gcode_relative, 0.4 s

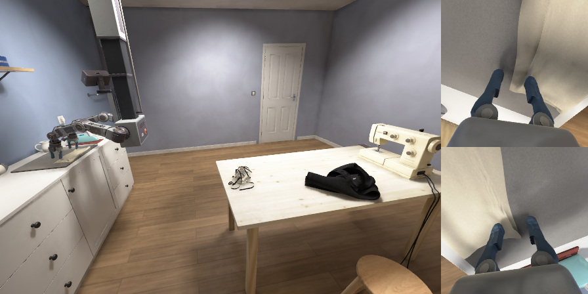R 583 -122 158, 22 1 -98, 98 0 22, 37. L 578 105 158, 22 0 -98, -97 1 -22, 36. Base. Camera -512 1576 675, -15 -92 -36, -98 17 -4

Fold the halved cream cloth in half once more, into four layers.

T1 G91 G1 X-23.0 Y0.4 Z35.8 A0.6 B3.1 C-7.9 S58.6
T2 G91 G1 X-41.7 Y5.4 Z45.2 A0.0 B6.9 C0.0 S72.0
